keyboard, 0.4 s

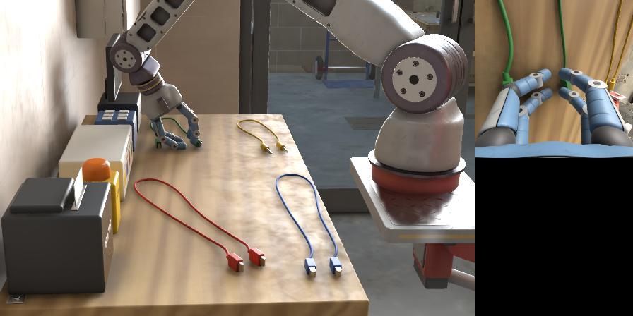R -118 520 1642, 46 87 18, 85 -49 21, 11, tips 18 -11 145, 18 15 147, -18 16 147, -18 -10 144. Base. Camera 536, 0 32 95, 100 -1 0

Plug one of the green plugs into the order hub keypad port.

> d9 w3 k2 j6 z9 thumb 0 -4 1 ring 0 -5 1
